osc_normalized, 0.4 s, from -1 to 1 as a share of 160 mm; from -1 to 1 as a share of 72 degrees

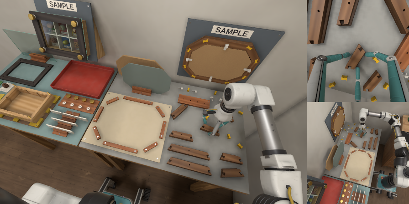R 564 -451 871, 0 0 -100, 99 -15 0, 57, tips 0 -35 200, 30 17 199, -30 17 199. Base. Camera 186 -238 1583, 53 13 -84, 25 -97 1

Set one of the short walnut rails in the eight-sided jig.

[-0.003, 0.001, -0.003, 0.000, 0.000, 0.000, 0.48, 0.000, 0.054, 0.000, -0.049, -0.026, 0.000, 0.049, -0.026, 0.000, 0.000, 0.000, 0.000]
